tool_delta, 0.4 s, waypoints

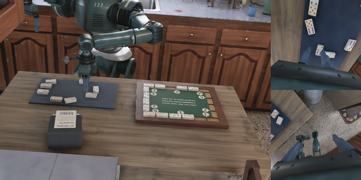R -505 584 1593, 0 100 0, -88 0 48, 110. L -168 725 1268, 1 100 1, 3 -1 100, 35. Base. Camera 1647, 3 50 87, 100 -7 0

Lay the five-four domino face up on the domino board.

R500500500500500500500 L606468512501501500500
